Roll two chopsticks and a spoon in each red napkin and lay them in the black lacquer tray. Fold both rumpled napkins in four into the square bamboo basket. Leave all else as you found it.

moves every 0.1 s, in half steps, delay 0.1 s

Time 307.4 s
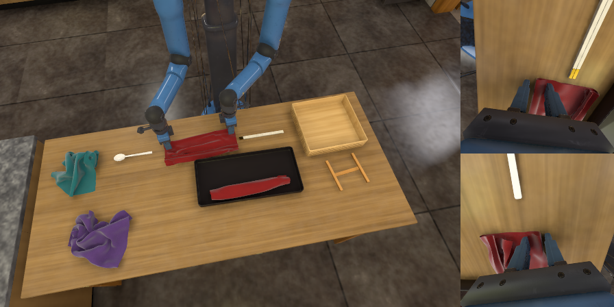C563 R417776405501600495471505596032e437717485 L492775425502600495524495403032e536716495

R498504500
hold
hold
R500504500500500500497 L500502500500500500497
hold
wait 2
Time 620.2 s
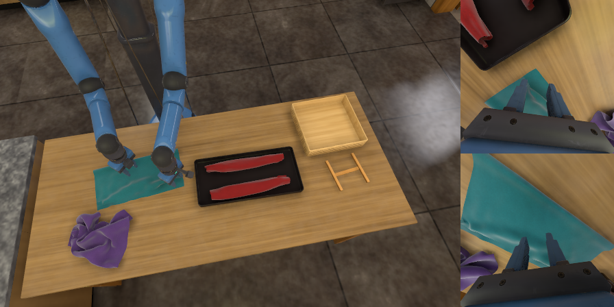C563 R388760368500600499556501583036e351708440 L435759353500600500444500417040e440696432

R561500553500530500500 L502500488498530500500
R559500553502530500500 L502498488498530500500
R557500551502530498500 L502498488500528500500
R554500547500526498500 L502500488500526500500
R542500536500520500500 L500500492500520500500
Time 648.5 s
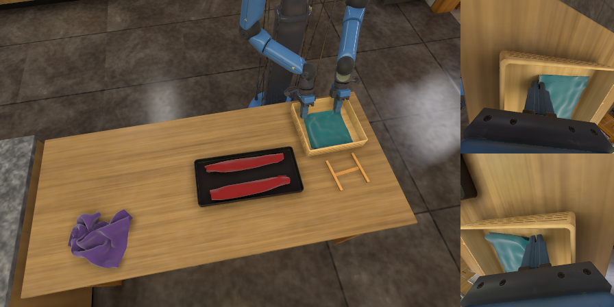C563 R583771440508591460482541590002e515696507 L625771448508591460518459410003e639691545

R498500504512500504500 L500500506510498502500
R500500506514500504500 L500500506514498502500
R500500506516500502500 L500500506518500504500
R498500506516500502500 L498498506518500504500
R500498506514500502500 L498498504514500502500
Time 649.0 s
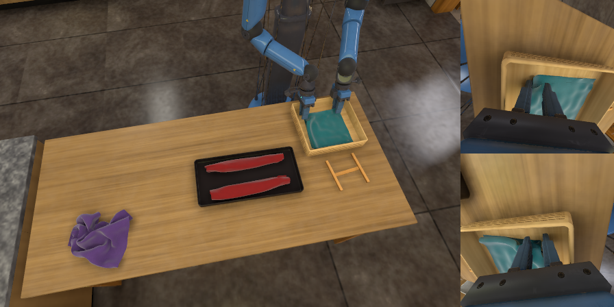C563 R583771441506595470481531593024e517696506 L625771449506595470519469407024e637692542

R500498504508500502500
L500500502
hold
hold
R500498502504500500500 L500496502504500502500
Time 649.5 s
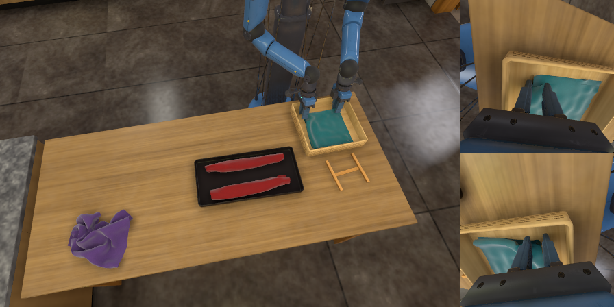C563 R583771442505597476481524595024e519696505 L625771450505597476519475405024e636693540

R500494504506500502500 L500494504506500502500
R498486504508500502500 L500488504510500502500
R498480506512500502500 L500480504512500502500
R498468504514500502500 L500468504512500502500
R498458500512500502500 L502458504512500502500
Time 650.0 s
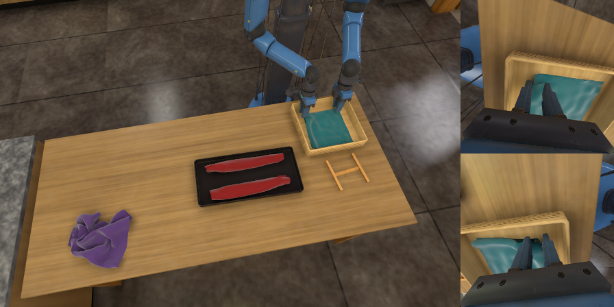C563 R582767443503599484480516597024e521696504 L625767451503599484520483403024e635694538

R496448498510500502500 L504448500510500502500
R496442496508500502500 L506442496508500500500
R496440494506500502500 L506440494508500500500
R496440492506500502500 L506440494508500502500
R496442492508500502500 L506442496508500502500
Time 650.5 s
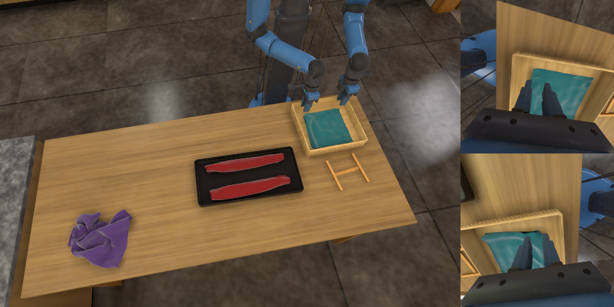C563 R581752442502600492480508598024e523696502 L626752451502600492520492402024e633695534

R496446494508500502500 L506446496506500500500
R498460496 L504460496504500500500
R500474496502500500500 L502474498504500500500
R500488498
R500496500 L500496500
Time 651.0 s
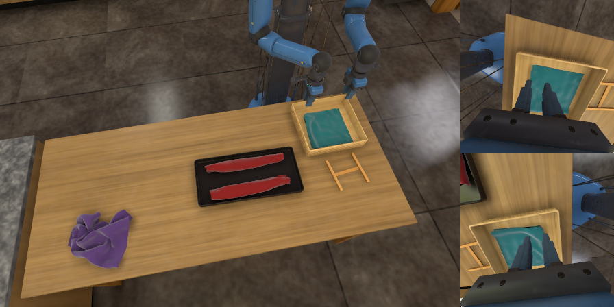C563 R580741440501600496480504598024e525696499 L627741450501600496520496402024e633695531

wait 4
L500500498
hold
hold
hold
R496492490 L498494490498498500500
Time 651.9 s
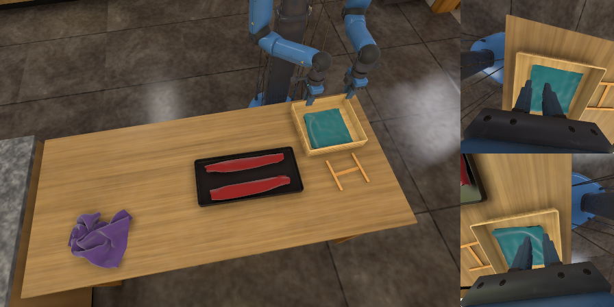C563 R580741440501600496480504598024e525696499 L627741450501600496520496402024e633695530

R492484476496502500500 L494486476496498500500
R486474458492506498500 L488474454492496500500
R481466442490508498500 L485466438490494500500
R477460432488508498500 L483460430488492500500
R475458428488508498500 L483458426488492500500
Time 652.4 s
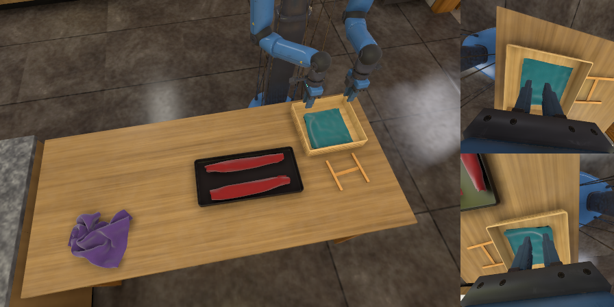C563 R578736432502600491484509598024e527696497 L625736441501600491523491403024e632696523

R477456428486508498500 L483456424488492500500
R477456430486508498500 L483456424486492500500
R477458430488510498500 L481458424486492500500
R477460430490510498500 L481460426490492500500
R479464430492512498500 L477462424492492500500
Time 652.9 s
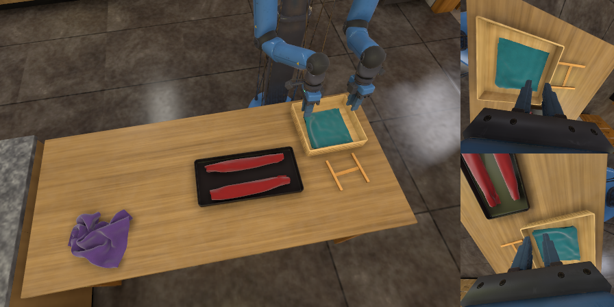C563 R571723410503598479493521597024e533695486 L620723418503598479531479407024e629695501

R481466430496514496500 L475466424494492500500
R483468430498514496500 L475468424496490502500
R483470430498514496500 L475470424498490504500
R485472432498516496500 L473470426498490504500
R485470434498516496500 L473470426498490502500
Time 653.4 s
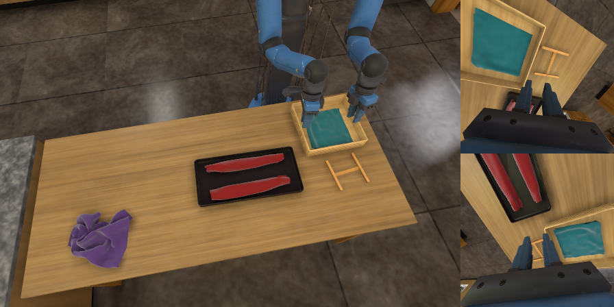C563 R566715393504597476505524597024e536692474 L614715399504597476539476411024e625691485

R485470436498516496500 L475470428498490502500
R485472440500514496500 L477472434498490502500
R488480454500510498500 L482480452498494502500
R492486470498506500500 L488486470498496502500
R498492488 L496492486
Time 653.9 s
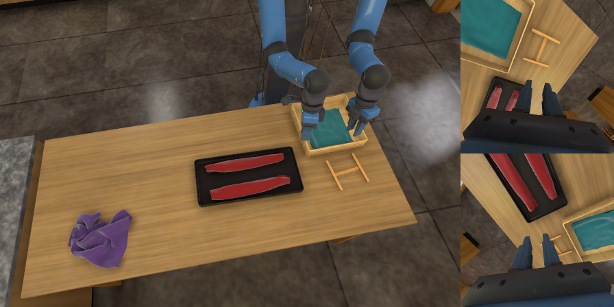C563 R562708375504597475519524595024e538685458 L607708379504597475547476415024e620681466

hold
R500498502500500500500
L500500502
hold
B500498500
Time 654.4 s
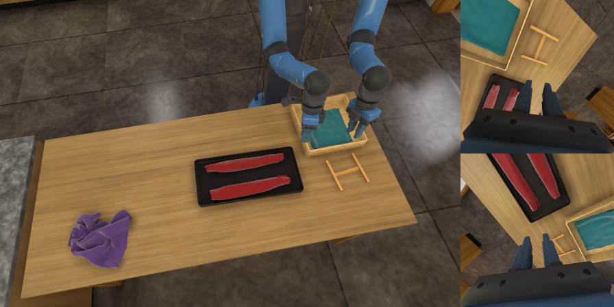C563 R562707374504597474520524595024e538685458 L607707379504597474547476415024e620680466

B500494500
B501490500
R496500502 B501486501
B501481501
B501477501
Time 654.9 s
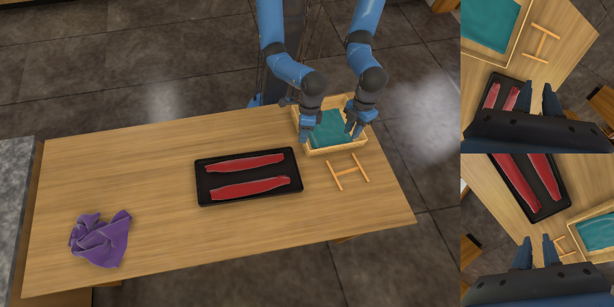C563 R557707373503597474520524595024e532685457 L603707377504597474548476416024e614680465

B501473501
B501470501
B501466501
B501463501
B502459501
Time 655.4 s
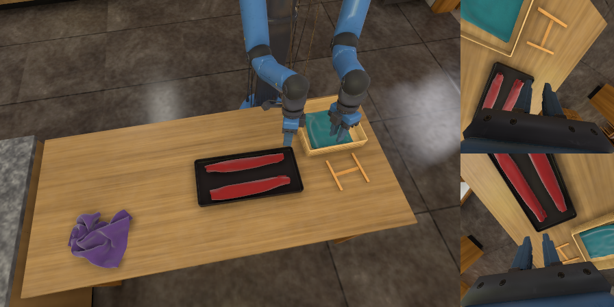C563 R542707370504597475519524595024e515685453 L587707374504597474548476416024e598680462

B502456501
B502453502
B502450502
B502447502
B502445502
